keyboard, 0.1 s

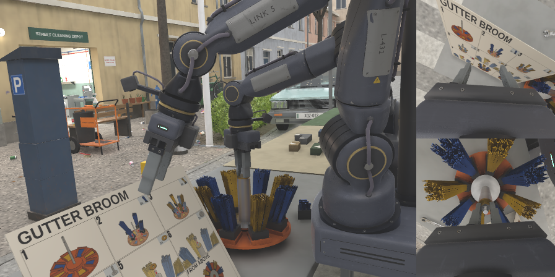R 82 274 951, 0 100 0, 52 0 -85, 19. L -106 171 583, -39 92 6, 16 0 99, 66. Base. Camera 473, -1 18 98, 100 6 0

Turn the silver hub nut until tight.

R> z13
